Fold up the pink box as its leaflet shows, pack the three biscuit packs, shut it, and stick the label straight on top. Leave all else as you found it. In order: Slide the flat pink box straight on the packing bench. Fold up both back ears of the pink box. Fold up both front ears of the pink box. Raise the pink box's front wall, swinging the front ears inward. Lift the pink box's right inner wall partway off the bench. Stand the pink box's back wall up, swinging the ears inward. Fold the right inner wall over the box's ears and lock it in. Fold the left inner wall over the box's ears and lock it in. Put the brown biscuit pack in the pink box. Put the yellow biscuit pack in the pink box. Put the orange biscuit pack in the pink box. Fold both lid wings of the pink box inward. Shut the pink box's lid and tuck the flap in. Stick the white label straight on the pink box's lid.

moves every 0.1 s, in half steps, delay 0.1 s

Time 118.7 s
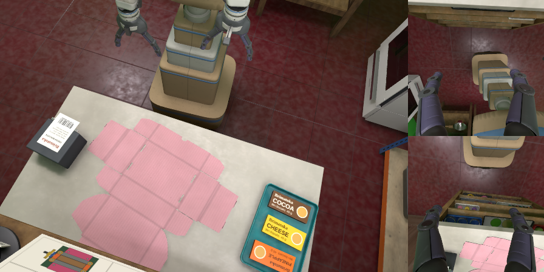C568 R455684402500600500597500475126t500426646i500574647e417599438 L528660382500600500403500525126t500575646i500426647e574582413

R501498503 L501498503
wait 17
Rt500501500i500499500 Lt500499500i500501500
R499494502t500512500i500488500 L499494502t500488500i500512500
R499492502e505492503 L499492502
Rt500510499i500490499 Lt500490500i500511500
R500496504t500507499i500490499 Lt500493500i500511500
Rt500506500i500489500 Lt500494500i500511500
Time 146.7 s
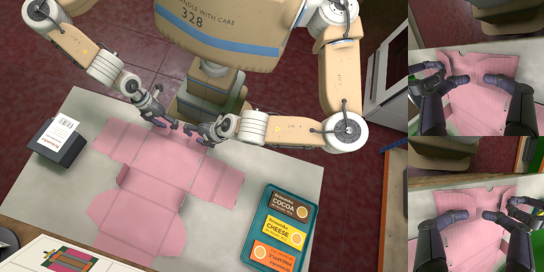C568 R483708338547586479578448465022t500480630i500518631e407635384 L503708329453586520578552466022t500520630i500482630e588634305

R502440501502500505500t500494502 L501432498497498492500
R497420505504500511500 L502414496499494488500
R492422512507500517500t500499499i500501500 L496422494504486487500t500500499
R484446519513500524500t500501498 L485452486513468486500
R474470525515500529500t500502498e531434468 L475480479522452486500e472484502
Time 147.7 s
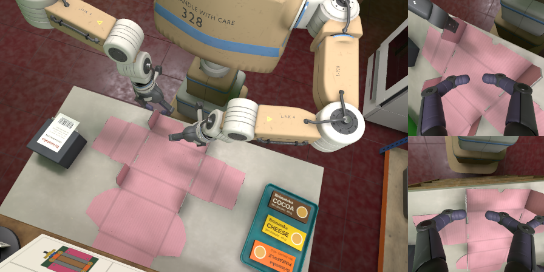C568 R473693346512599495591487460032t500475630i500524631e418609372 L494692321458589520589536527021t500519631i500481631e577622304

R494546513503500508500i500495500 L468502480527444491500
R501548507t500503500i500495500 L468504480527444491500
R502544505i500496500 L468504480527446491500
R501542503t500503500i500497500 L468510480527446491500
R501536503t500504500i500495500 L461520483527448495500
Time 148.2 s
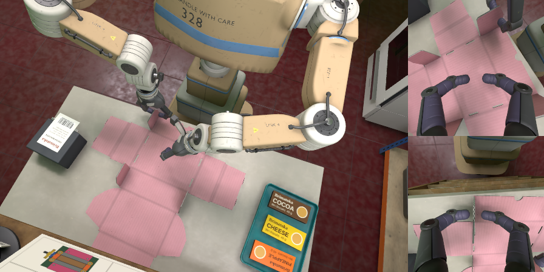C568 R471705348506600497591493459018t500481631i500516631e423612369 L485694315456587521566515573021t500519631i500481631e570626306

Ri500495500 L454542493530454503500
R501502503t500504500i500495500 L453560501525466512500
Rt500504500i500495500 L458570508518480518500
Rt500504500i500495500 L470562512509494518500
Rt500504499i500495500 L485544508
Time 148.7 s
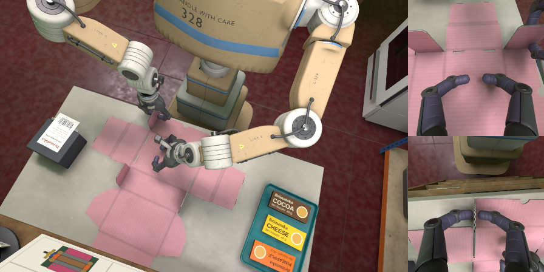C568 R471709348506600497591493459005t500487631i500510631e423615368 L474707314444579525540499592021t500519631i500481631e564639310

Rt500504499i500495500 L495534506
Rt500502500 L501526503
Rt500503498i500494496 L504522502t500501500
Rt500508494i500487490 Li500499501
Rt500512490i500482485 L506520501i500499502
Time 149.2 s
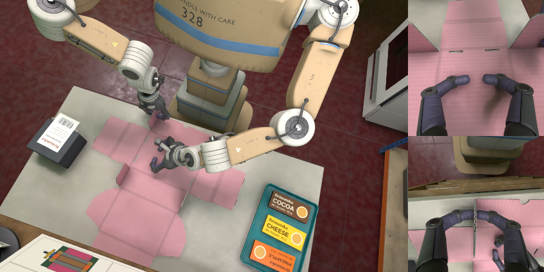C568 R472709349506600497591493459000t500490631i500506631e423615368 L472713315441576526541500591021t500519628i500482629e563644313

Rt500511492i500483487 L506520501i500500502
Rt500512492i500482487 Lt500498501i500503500
Lt500497501i500504500
hold
R498490495 L506520501498500499500t500497501i500504500
R495480488
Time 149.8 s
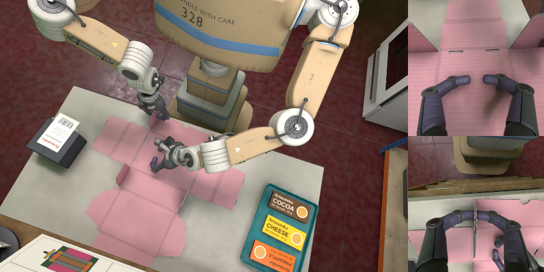C568 R471709348506600497591493459000t500491630i500505630e423616368 L472713315441576526541500591019t500519627i500484628e563644313

R491474482
R491474478 Lt500498502i500501501
R490474475
R489476472 L508518502t500500503i500499502
R487480471
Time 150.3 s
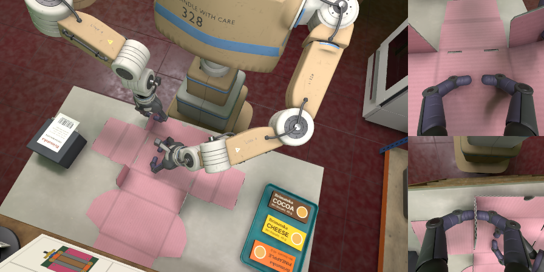C568 R469704344506600498591493459000t500491630i500505630e423612369 L471713315441576526540500591016t500517627i500485627e563644313

R488484470 Lt500501503i500499502
R486488469 Lt500502503i500498502
R485492466
R485498466 Li500498503
R486502469
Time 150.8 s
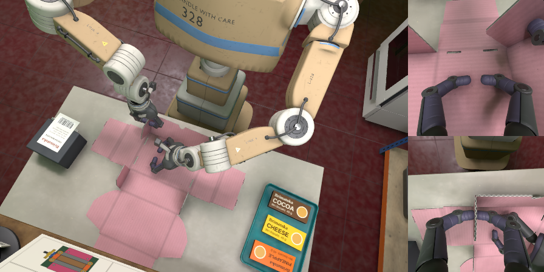C568 R466701337506600498591493459000t500491629i500505630e423610369 L471713314441576526540501592016t500516626i500484627e563644313

R486508469 Lt500503503
R487512471
R490512480
hold
hold
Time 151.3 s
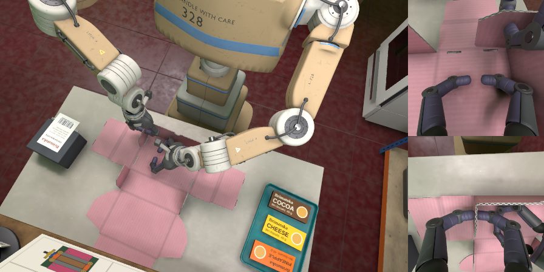C568 R464703331506600497591493459000t500491629i500506630e425611368 L471713314441576526540501592016t500516626i500484627e563645313

Li500497503
Rt500510494i500483489
R500502500t500504498i500492496
R500502500500498500500t500499500i500500501
R498502499t500497500i500503500
R498500499t500499500i500501500
Rt500498500i500502500
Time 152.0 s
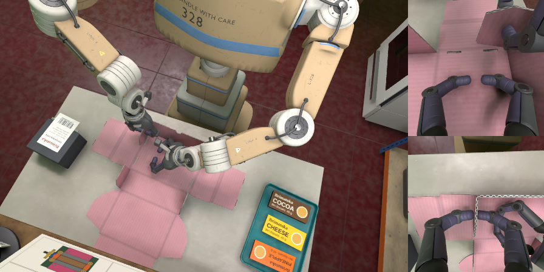C568 R463703330506600497591493460002t500489629i500507631e425611367 L471713314441576526540501592016t500516626i500484627e563645313

R500496500500498500500t500497500i500503500
R490492480t500487500i500514500
R475486455t500498500i500505500e519486489
R453482459t500491500i500513500
R433482478t500500501i500503500
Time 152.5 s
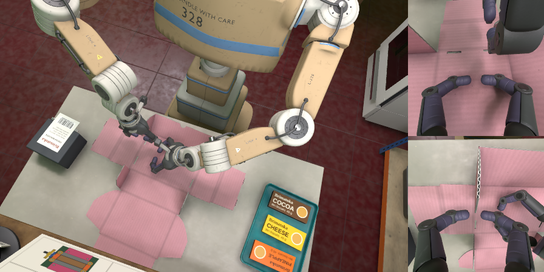C568 R460701324506600498592493461017t500482630i500516631e427610367 L471713314441576526540501592016t500516626i500484627e563644313

R427494504498500499500t500491502i500511500
R433506519497500496500t500499500i500502500
R431518531498500495500t500492500i500509500
R423522536496500494500
R417524537496500494500
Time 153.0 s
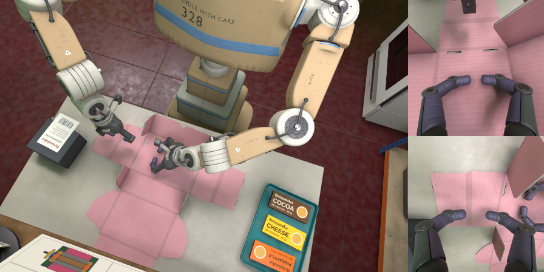C568 R441703327509599496592490461036t500473630i500526631e416610373 L471713314441576526540501592016t500516626i500484627e563644313

R422528537498500495500
R442538527499500497500
R473548514498500499500
R504536500e507520490
R522514491
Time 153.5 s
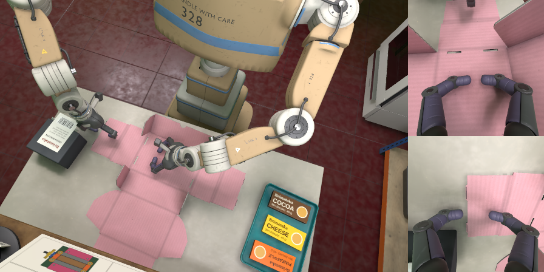C568 R427713333513599495591486461043t500470630i500530631e405616383 L471713314441576526540501592016t500516626i500484627e563644313

R525484490498500499500
R518462495498500495500
R518446495496500489500t500501499
R521442493493500483500
R529444490489500477500t500505498
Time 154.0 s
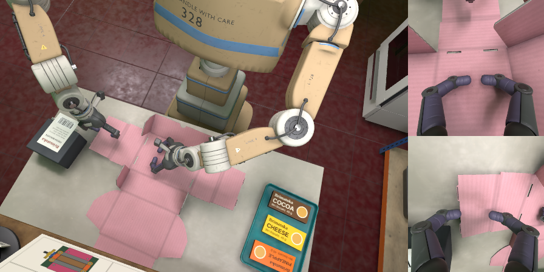C568 R430706331517598493590481461048t500465631i500530631e405613383 L471713314441576526540501592016t500516626i500484627e563645313

R533448487487500471500
R536456486487500467500t500508498
R533466487485500466500t500508499
R532474489485498466500
R527480491484498468500
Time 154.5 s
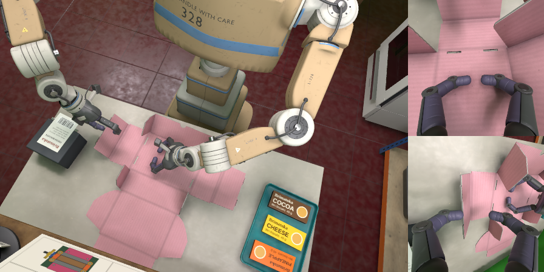C568 R437695328541590482582455465042t500471628i500530631e399612391 L471713314441576526540501592016t500516626i500484627e563645313

R507494499495500491500
R481510511509500522500t500500502e514480480
R463526517518500540500t500499502e528470460
R454540522519500543500t500498501e527480458
R456554521516500535500t500497500e526502461
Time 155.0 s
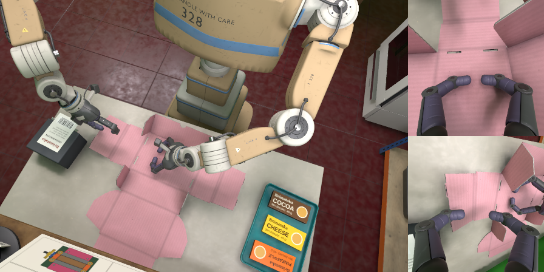C568 R433698330533594486586465464041t500473630i500530631e399612391 L471713314441576526540501591016t500516626i500484627e563645313

R468562516513500529500e526516464 Le496502503
R484544510506500519500
R496516503
hold
hold
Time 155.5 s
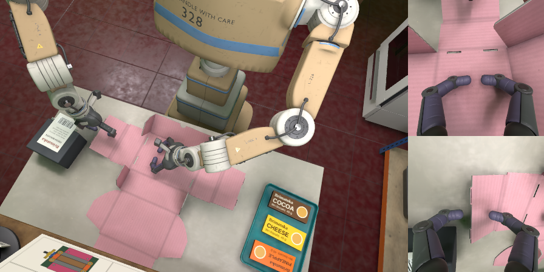C568 R427708333516598493591482462043t500470630i500530631e404613385 L471713314441576526540501592016t500516626i500484627e563644313

hold
hold
hold
R504496497
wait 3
R517510493498500495500
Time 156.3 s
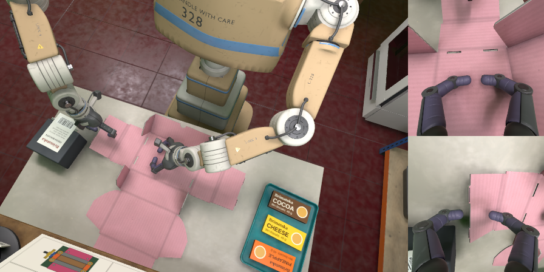C568 R427708332516598493591482462043t500470630i500530631e404613384 L471713314441576526540501591016t500516626i500484627e563644313

R536520486494500486500
R552512481490500475500
R558494477486500469500
R548478479487500471500
R533468487489500477500
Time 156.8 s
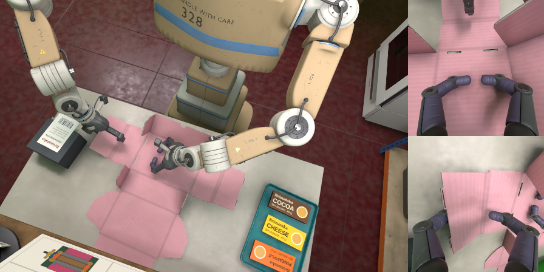C568 R437710328531594487587466463043t500470630i500530631e403619385 L471713314441576526540501591016t500516626i500484627e563644313

R521458493489500477500
R515450496490500475500
R518446495487500471500
R524446492486500469500
R533448487487500471500
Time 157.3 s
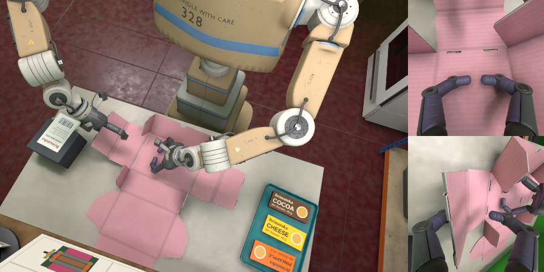C568 R443700325551583478577445467045t500469630i500530631e398619392 L471713314441576526540501591016t500516626i500484627e563644313

R541450484489498477500
R546460483
R547472481499500497500e513490478
R533484487t500501500
hold
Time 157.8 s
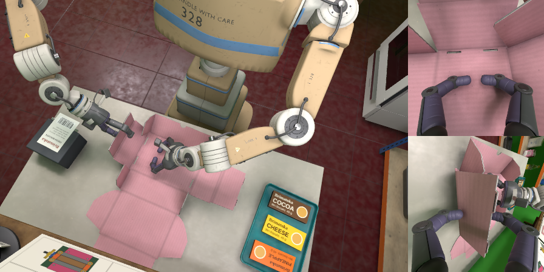C568 R453689321563573473567431472044t500469630i500530631e397620393 L471713314441576526540501591016t500516626i500484627e563644313

hold
hold
hold
R486504482503500504500
R472510462504500506500
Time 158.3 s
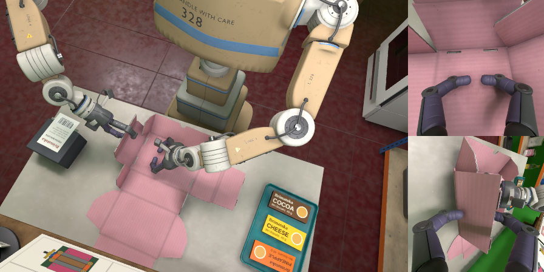C568 R454688320563573473567431472044t500470630i500530631e398619392 L471713314441576526540501591016t500516626i500484627e563644313

R465514449504500506500t500500501
R461516448503500508500
R459514447503500508500
R461512448501502512500t500502500i500495500
R476506453498504523500
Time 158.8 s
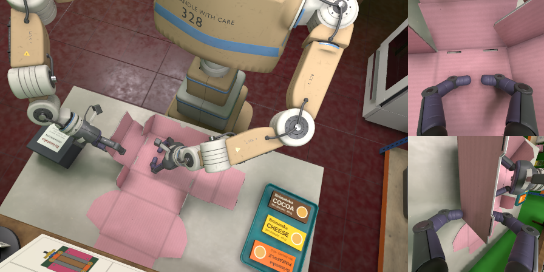C568 R445692308559577476571436470044t500469630i500530631e407618380 L471713314441576526540501591016t500516626i500484627e563644313

R494498462498508537500i500495500
R510494471496510545500t500502499i500498499
R519490480494510548500t500507498i500492497
R522490482494510548500t500501500i500499500
R522490482496510549500t500504499i500493498e557462465
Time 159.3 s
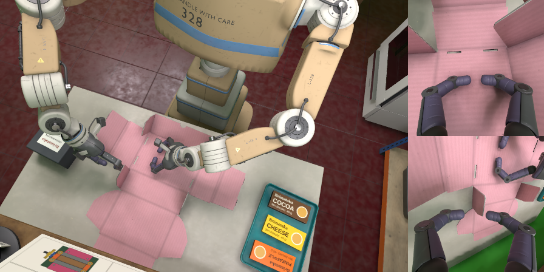C568 R442693299532590471585459467033t500473629i500523630e416613373 L471713314441576526540501591016t500516626i500484627e563644313

R520490481496508549500t500501501i500502502
R520494481495508547500t500502499i500496499
R515514478497506530500t500500501i500503502
R509536478t500504501i500496501
R503550484t500505501i500496501
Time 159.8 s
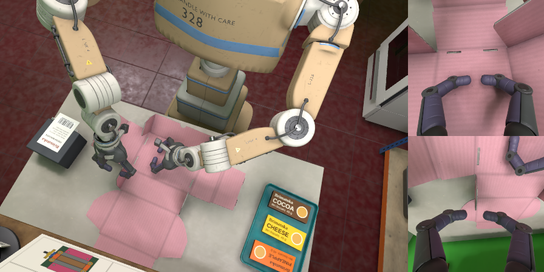C568 R446693293494594466592492461027t500476629i500520630e433607364 L471713314441576526540501591016t500516626i500484627e563644313

R502550492t500505500i500495500
R501550498t500504500i500496500
R502542501t500503500i500495500
R501526503t500503500i500495500
Rt500503500i500495500
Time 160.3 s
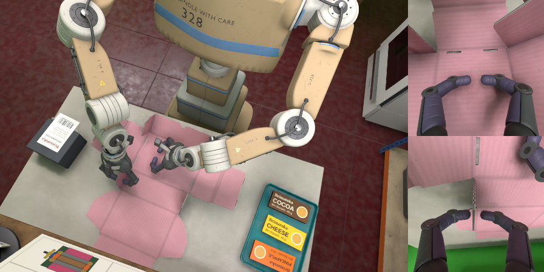C568 R447706290493594466592493461015t500483630i500514631e438617362 L471713314441576526540501591016t500516626i500484627e563644313

Rt500504500i500495500
Rt500504500i500495500
Rt500504500i500495500
Rt500504500i500496500
Rt500502500i500497500
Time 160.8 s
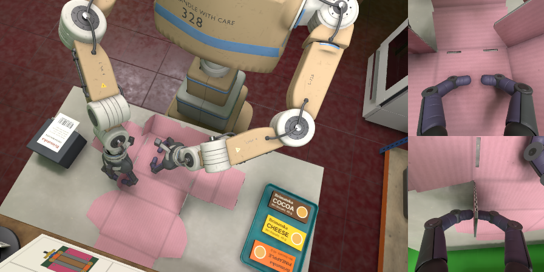C568 R447707290493594466592493461002t500488630i500507631e438618362 L471713314441576526540501591016t500516626i500484627e563644313

Rt500503497i500493495
Rt500508494i500486490
Rt500511491i500482486
R501498503
Rt500512492i500482487
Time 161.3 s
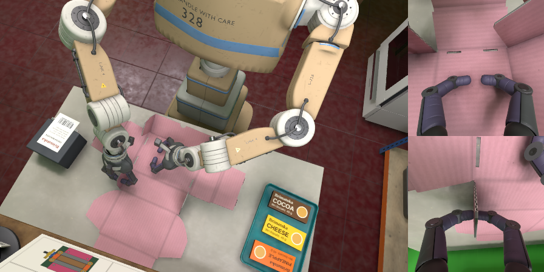C568 R447708290493594466592493461000t500490629i500505630e438618362 L471713314441576526540501591016t500516626i500484627e563644313

hold
R502496505
R504488511
R508478520
R512474526
R513474529
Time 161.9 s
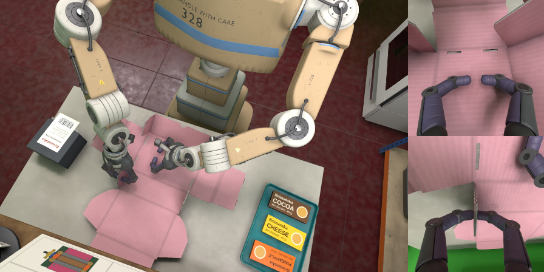C568 R447705292493594466592493461000t500490630i500504630e436616363 L471713314441576526540501591016t500516626i500484627e563644313

R514478531
R515482534
R516486535
R516490537
R516496537e486488506
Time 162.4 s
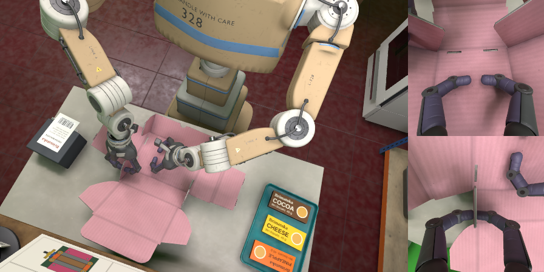C568 R450701299493594465592493461000t500490630i500504630e431612365 L471713315441576526541501591016t500516626i500484627e563644313

R516500537
R516504537
R516510537
R514514536
R511516532
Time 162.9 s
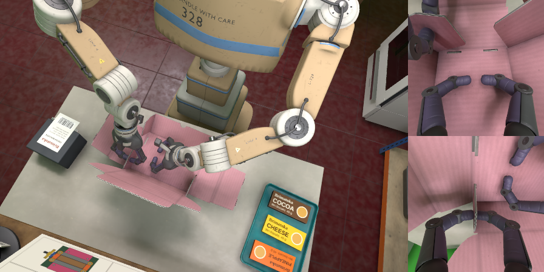C568 R454702306493593465592493461000t500490630i500504630e428610366 L471713315441576526541501591016t500516626i500484627e563644313

R509512522
hold
hold
hold
L512486503504500506500
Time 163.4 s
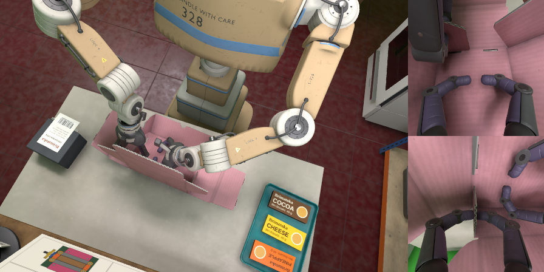C568 R455704309493594466592493461000t500490630i500504630e427611367 L471713315441576526541501591016t500516626i500484627e563644313

L518456504509498518500
L528432507513498529500t500502502
L542428509515498534500
L555438511516500537500
L562450510516502537500
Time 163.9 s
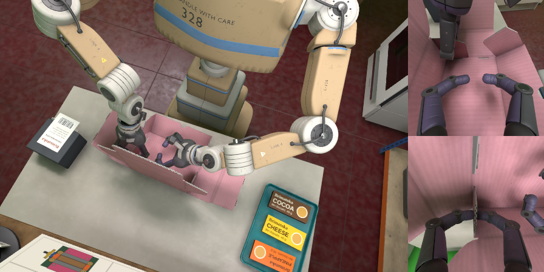C568 R455704309493594466592493461000t500490630i500504630e427611367 L478701316427561530539500592021t500519630i500482630e578647310

R500502504 L564456511516502537500
L564458511516502537500
L564460511516502537500e583520525
L562464510515502538500e574516527
L559482507512502539500
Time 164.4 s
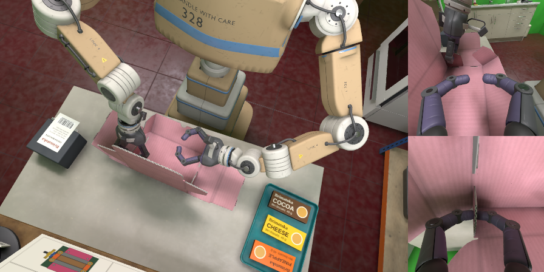C568 R455704309493594466592493461000t500490630i500504630e427611367 L494690318413531537539500592021t500519630i500482630e603654315

L555504500508502537500
L542524492505502531500
L525528481501500525500
L504516473499500515500
L491502469
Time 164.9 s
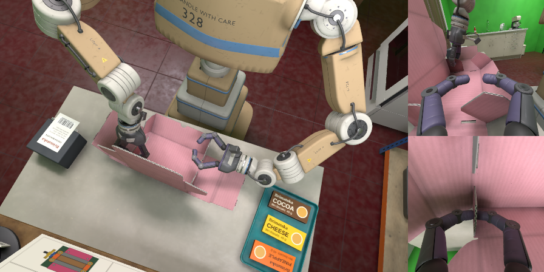C568 R455704309493594466592493461000t500490630i500504630e427611367 L504693315408505539539507592021t500519630i500482630e611659322

L484492465496500503500
L481492466495500502500
L482496464495500502500
L482500464495500502500t500494500i500505500
L483506467495500502500
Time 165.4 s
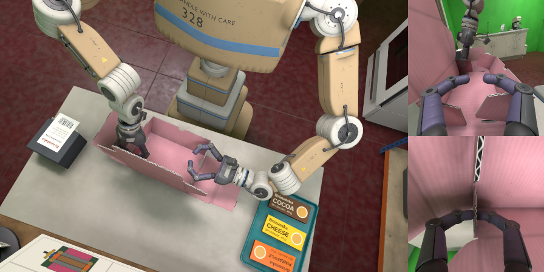C568 R455704309493594466592493461000t500490630i500504630e427611367 L500691306408503539539510591022t500520630i500482630e603658318

L485512471498500499500t500495500i500505500
L490518484512500495500t500496500i500504500
L496520498522500491500i500503500
L500516504517500493500t500501499i500502499
L500510504506498496500t500498498i500507497
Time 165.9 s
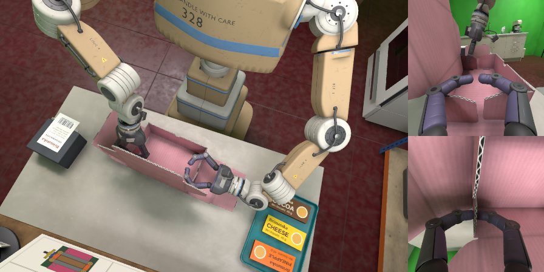C568 R455704309493594466592493461000t500490630i500504630e427611367 L498694300408503540540500592007t500512630i500488630e593657315

Lt500496497i500508496
Lt500496498
L501506507502500501500i500503499
L501506507t500499501i500500501
Rt500508495i500489493 Lt500501502i500498502
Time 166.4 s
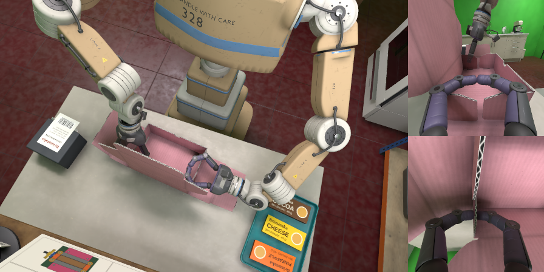C568 R455704310493594466592493461000t500490630i500504630e427611367 L498694300408504539539499592000t500509628i500494628e593657315

R499498502t500501499i500498499
R498496504t500498500i500501500 Li500498501
Rt500496500i500504500 Li500498501
R500486504t500499500i500501500
R503466508t500498500i500502500
R503448512504500500500t500491500i500511500 Lt500501500
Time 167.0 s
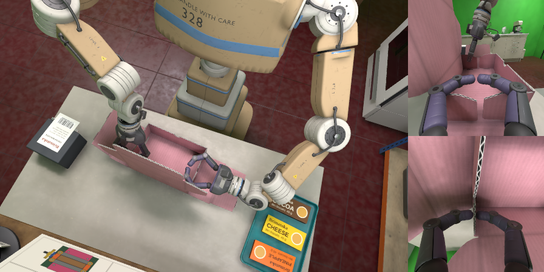C568 R455702310493594466592493461003t500487630i500507630e427611367 L498694300408504539539499592003t500510629i500491630e593657315

R504442515516500499500t500490501i500514500e516456499 Li500499500
R500448518524500496500t500495500i500510500
R489458522520500490500t500495500i500510500
R475468528514500485500t500495500i500508500
R461466534513500482500t500494501i500507500
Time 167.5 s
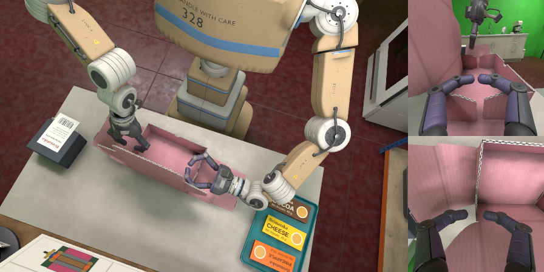C568 R454690315497598479592494460028t500477630i500522630e427602368 L498694300408504539539499592005t500511629i500490630e593657315

R454464540514498480500t500495500i500506500
R453464542515498478500t500495500i500505500
R453472542513498478500t500495500i500506501
R453488537506498478500
R452502534500500478500t500497502i500506505
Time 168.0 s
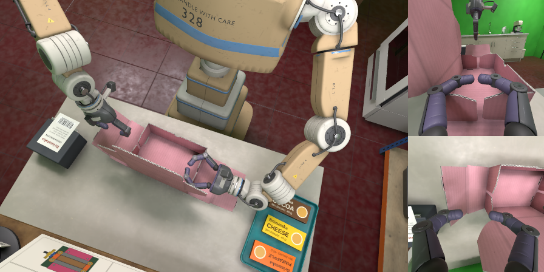C568 R443682324516598490590482460046t500468631i500531631e413599378 L498694300408504539539499592005t500511629i500490630e593657315

R453514533494500479500t500497503
R460518527491500478500t500495506i500505507
R476520517489500477500t500496506
R491522509489500477500t500495506i500505506
R505524503489500477500t500497505
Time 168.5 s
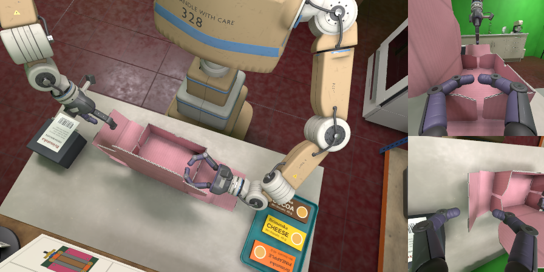C568 R434686330535592484584461462059t500462638i500538639e399606393 L498694300408504539539499592005t500511629i500490630e593657315

R512524497488500474500t500495507i500505507
R514520494488500474500e488534516
R514518494487500476500t500496503i500504503
R518516495487500476500t500496501i500502501
R518514495488500474500t500495501i500503501
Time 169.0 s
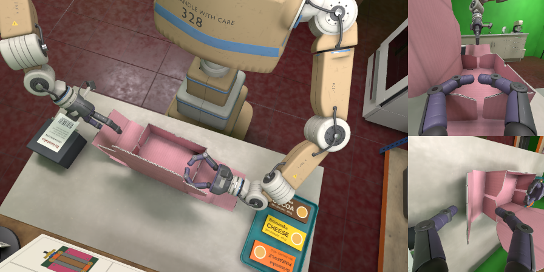C568 R437692329554580476573440467073t500455646i500545646e394615399 L498694300408504539539499592005t500511629i500490630e593657315

R516512494488500474500i500502500
R516514494489500477500t500498500
R515516496489502477500
R512512497490502480500
R507506499
